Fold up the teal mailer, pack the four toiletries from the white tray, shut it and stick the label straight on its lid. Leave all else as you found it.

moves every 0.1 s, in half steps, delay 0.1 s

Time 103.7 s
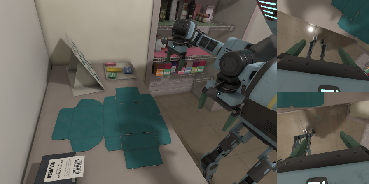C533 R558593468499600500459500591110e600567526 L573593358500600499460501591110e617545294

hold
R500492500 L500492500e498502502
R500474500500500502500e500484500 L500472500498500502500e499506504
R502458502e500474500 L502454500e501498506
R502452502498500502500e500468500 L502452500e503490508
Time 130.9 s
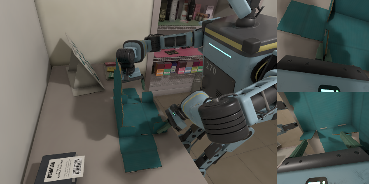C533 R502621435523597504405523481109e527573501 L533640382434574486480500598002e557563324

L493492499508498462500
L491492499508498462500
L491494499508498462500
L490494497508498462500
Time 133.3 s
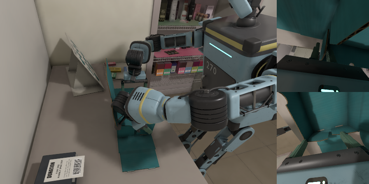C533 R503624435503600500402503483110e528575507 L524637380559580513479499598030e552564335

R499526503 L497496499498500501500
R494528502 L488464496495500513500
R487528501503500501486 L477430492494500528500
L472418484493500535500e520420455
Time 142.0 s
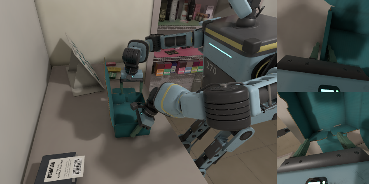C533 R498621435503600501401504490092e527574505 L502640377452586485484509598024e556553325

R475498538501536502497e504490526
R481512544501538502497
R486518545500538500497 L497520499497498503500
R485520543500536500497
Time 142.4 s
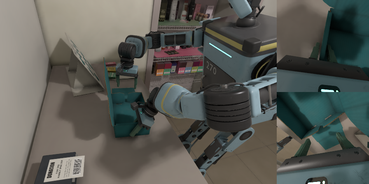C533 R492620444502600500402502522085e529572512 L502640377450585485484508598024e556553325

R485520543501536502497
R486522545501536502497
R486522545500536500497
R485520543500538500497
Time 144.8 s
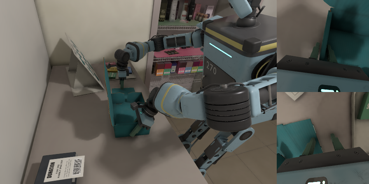C533 R481642478500600499483501598052e539582530 L502640377451586485483508598024e556553325

R499508507504500498497
R499508507504500498497
R497508508503500501497
R497508508503500501497
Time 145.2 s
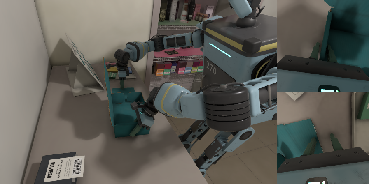C533 R481642478500600499483501599048e539582530 L502640377451586485483508598024e556553325

R497508508504500498497 L498520496
R499508507504500498497
R499508507504500500497
R497508508504500500497
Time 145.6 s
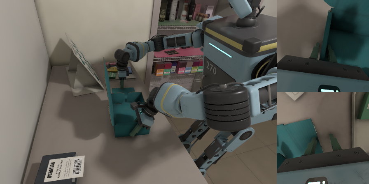C533 R481642478500600498483502599044e539582530 L502640377451586485483508598024e556553325

R497508508504500498497
R497508508504500498497
R497508508504500500497
R499508507504500500497
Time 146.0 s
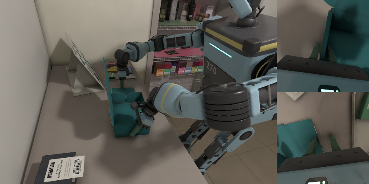C533 R481642478500600499483501598039e539582530 L502640377451586485483508598024e556553325

R499508507502500499497
R499510507502500499497
R499508507504500500497
R497508510504500500497
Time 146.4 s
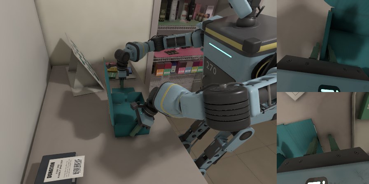C533 R481642478500600498483502598035e539582530 L502640377451586485483508598024e556553325

R497508510504500498497
R497508510504500498497
R497508508504500498497
R499508507504500500497
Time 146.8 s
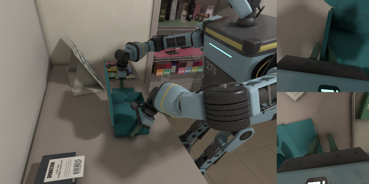C533 R481642478500600499483501599032e539582530 L502640377451586485483508598024e556553326

R499508507504500500497
R499508507504500498497
R497508508502500499497
R497508510502500499497
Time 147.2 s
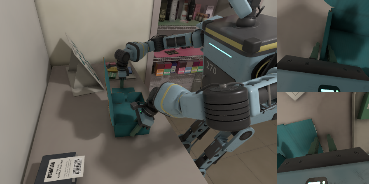C533 R481642478500600499483501599028e539582530 L502640377451586485483508598024e556553326

R497508510504500500497
R499502507504500500509
R498488505
R496476500
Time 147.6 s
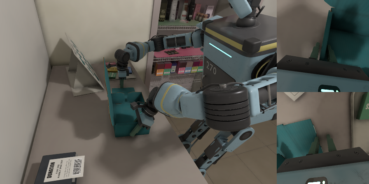C533 R481642479499600500483500599032e539582531 L502640377451586484483508598024e556553326

R489476500
R489490500500500500465
R494504500
R496514502
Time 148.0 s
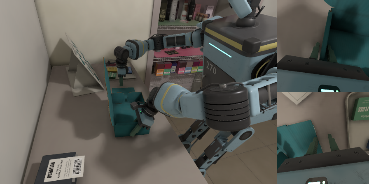C533 R480638480499600500483500599029e539580531 L502640378451586485483508598024e556553325

R498518501
R499520498
R499520498
R498516501
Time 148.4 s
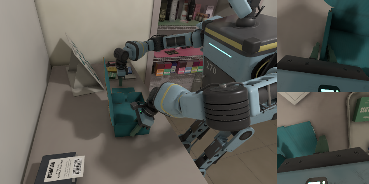C533 R480641480499600500483500599000e539582530 L502640378451586485483508598024e556553325

R498510501
hold
hold
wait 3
L497508497507498506500
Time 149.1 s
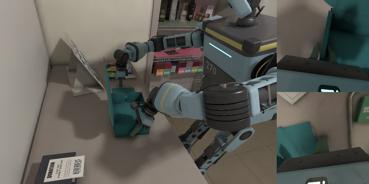C533 R480643480499600500483500599000e539582530 L502640377451586484483508598024e556553325

L496496500515498509476
L495496498510498509500
hold
L497502499
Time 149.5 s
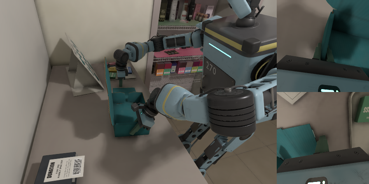C533 R480643480499600500483500599000e539582530 L501639378449586490482500598009e558554322

hold
hold
hold
hold
L497514499494500500500
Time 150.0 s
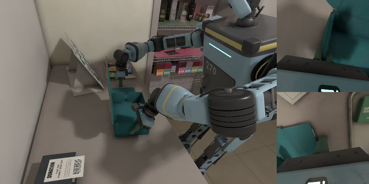C533 R480643480499600500483500599000e539582530 L501639378448585490482500598009e558554322

L498526501488500498500
L499532498485500500500
L500536494479498502500
L501538491
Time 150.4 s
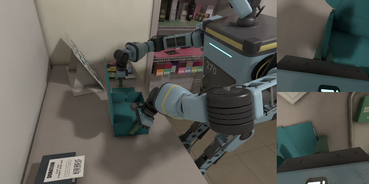C533 R480643480499600500483500599000e539582530 L501639378450586489483502598009e557554324

hold
hold
L501538493484496502506
hold
L501538493
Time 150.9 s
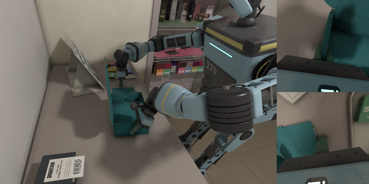C533 R480643480499600500483500599000e539582530 L501640378450586488483504599010e557554324

L501538493488496503506
hold
hold
hold
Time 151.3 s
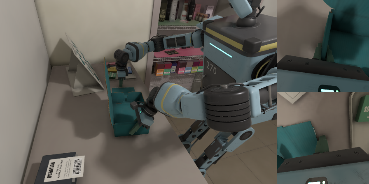C533 R480643480499600500483500599000e539582530 L501640378450585486483507598012e556554325

hold
L502538495492496501508
L502540495
L502538495492496501508
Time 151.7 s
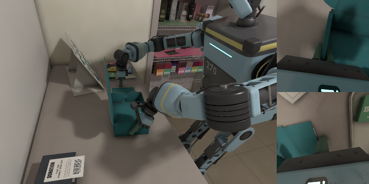C533 R480643480499600500483500599000e539583530 L501640378450585485483507598012e556554325

L502538495
hold
hold
hold
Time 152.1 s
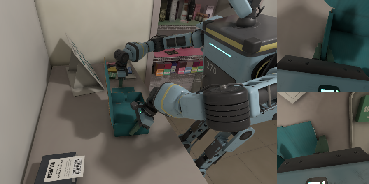C533 R480643480499600500483500599000e539582530 L501640378450585485483507598013e556554325

hold
hold
hold
hold
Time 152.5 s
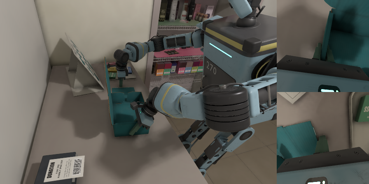C533 R480643480499600500483500599000e539582530 L501640378450585485483507598013e556554326

L501538493489498500500
L503542492485498500500
L503542492487496499508
L501542493489496500508
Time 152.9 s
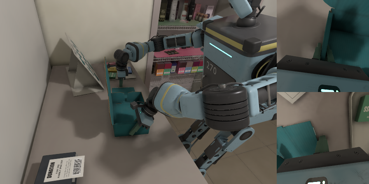C533 R480643480499600500483500599000e539582530 L501640378450585484484509598013e556554326

hold
L501542493491496499508
hold
hold
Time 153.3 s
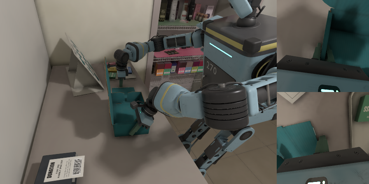C533 R480643480499600500483500599000e539582530 L501640378450585483484510598014e555554327

L501540493492494501508
hold
hold
hold
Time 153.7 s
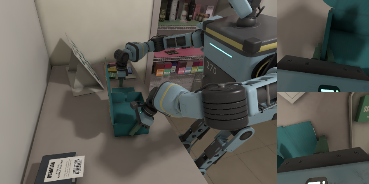C533 R480643480499600500483500599000e539582530 L501640378450585483484510598014e555554327

hold
hold
hold
hold
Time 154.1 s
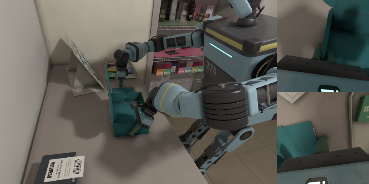C533 R480643480499600500483500599000e539582530 L501640378450585483484510598014e555554327

L503540490485496500511
L503542490480496499500
L503542490
hold
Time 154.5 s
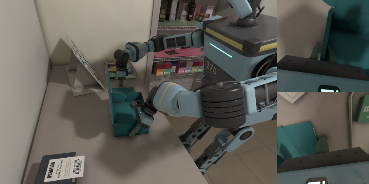C533 R480643480499600500483500599000e539582530 L501641377451585479484515598025e554554328

hold
R503502490501498497500 L499530498500496506500
R508502484e497494499 L497524503506496508500
R509502479 L496520502505496511500
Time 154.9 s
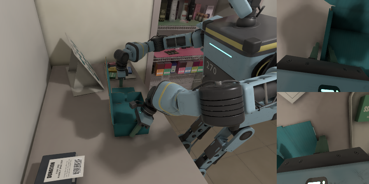C533 R481643479500600500482500598000e538582529 L502641377453586480484514598025e555554327

R504498483500500500500 L497522499499498509500
R500482485
R501466482
R503458475
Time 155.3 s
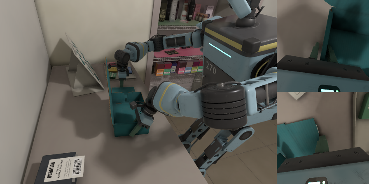C533 R482641477500600501483499598000e538581529 L501641378452586482483511598025e555554327

R503460471
R504462464
R507466458497498499510
R507476454
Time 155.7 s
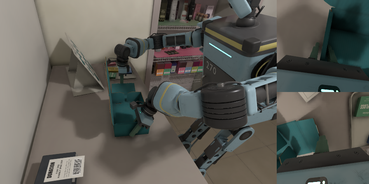C533 R482631474499600502483498598000e536578528 L501641377452586482483511598025e555554327

R506490452495498498527
R506510456
R503510466498500501527
R503490466500500504500
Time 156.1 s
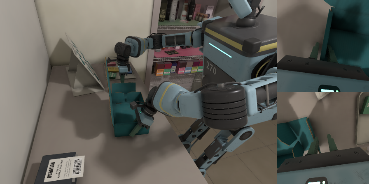C533 R484627465500600500482500598030e534577524 L501641377452586482483511598025e555554327

R504466457496500506514
R507462439482500503500e494490490
R510476425470502500506
R512496417464502502500
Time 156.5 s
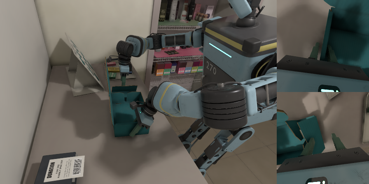C533 R486622455497600494482505598058e533576521 L501641377452586482483511598025e555554327

R512512413466502507500
R514524412475504519500
R513530417487506527500
R507522449494504518500
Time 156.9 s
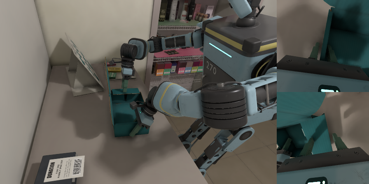C533 R489623435486595470483527595063e534584517 L501641377452586482483511598025e555554327

R500510485498502505500
hold
hold
hold
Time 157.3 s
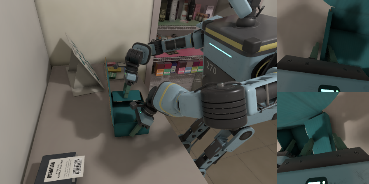C533 R490625430481593469483528594064e534585516 L501641377452586482483511598025e555554327

R496514500506502515482
R494524500512506530500
R496536502516506533500e503508497
R498546505518504529494
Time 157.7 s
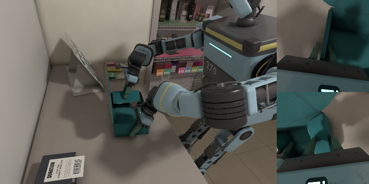C533 R490627431470592474482522596046e535586517 L501641378452586482483511598025e555554327

R495542513523502529500
R495538519523500525482
R495516519515500515500
R493506520506502504472
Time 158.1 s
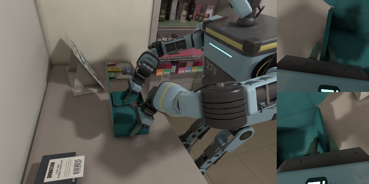C533 R489635433448585489481502598025e535589515 L501641378452586482483511598025e555554327

R493502516
R494500507
hold
R494498502
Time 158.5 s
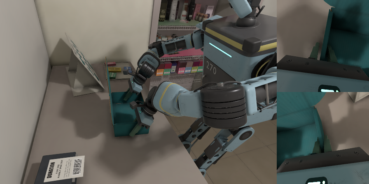C533 R489635435448585489481501598008e536589517 L501641378452586482483511598025e555554327

R494498502503502501500
hold
hold
R494518500503502501505
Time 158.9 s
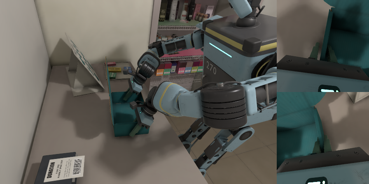C533 R489635435448585489481501598008e536588516 L501641378452586482483511598025e555554327

R496534500
R497544503512504504505
R496554506521504504500
R497556508519502503505
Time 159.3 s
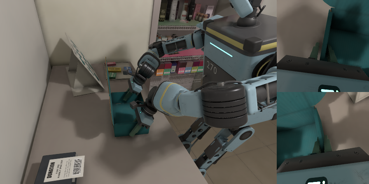C533 R489635435447584490481499598010e536589516 L501640378451585481483511598025e555554328

R498556505513502501505
R498556505510504498505
R498552505509504496505
hold
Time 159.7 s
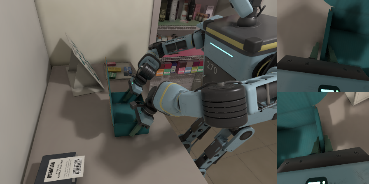C533 R489636435445584493480495598012e536589514 L501641378452586482483511598025e555554327

R498546505510504498505
R500546504510504498508
R498546505513504499500
R496542506516504502508
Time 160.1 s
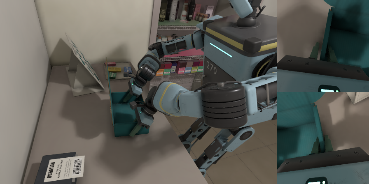C533 R489638436447584495481494598014e535590514 L501641378452586482483511598025e555554327

R496542506516504502500
R498540505512504502508
hold
R497540503507504501508
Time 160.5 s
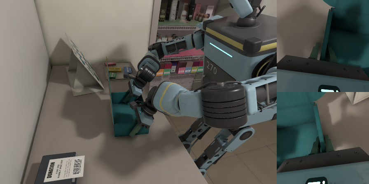C533 R489638436446584498480489597016e535590512 L501641378452586482483511598025e555554327

hold
R497538503507504501508
R497538503507504501510
R496538506510504503509
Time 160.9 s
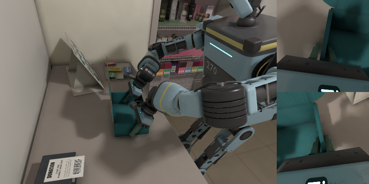C533 R489638436446584499480489597017e535590512 L501641378452586481483512598025e555554327

R496538506513504505500e497506482
R493536505513504505500
R494536502507502506508 L498524496498500505509
R495518498493502505500 L496510500503500507500
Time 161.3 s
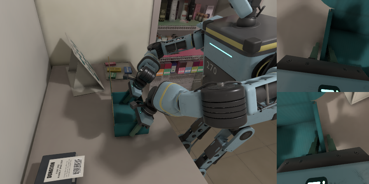C533 R489639437447585504481483597026e534588510 L501641378452586481483512598025e555554327

R497490493479504502500 L492488501510500509500
R495458493478504494500 L492458501513498501500
R494426496483504481500 L494426502517498489500
R502426499492502475500 L503426501516500481500e517446484
